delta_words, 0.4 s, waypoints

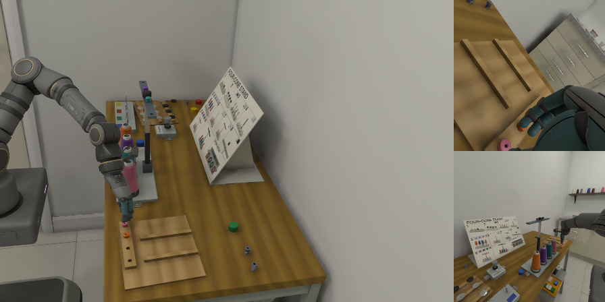R -205 721 849, 1 100 -2, 49 -2 -87, 26, tips 13 20 105, 18 59 106, 3 59 105. Base. Camera 780, 5 51 86, 100 -10 0

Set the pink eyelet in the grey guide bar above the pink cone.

R down 30 open 1t500500500i500499500m500500500 B500500500
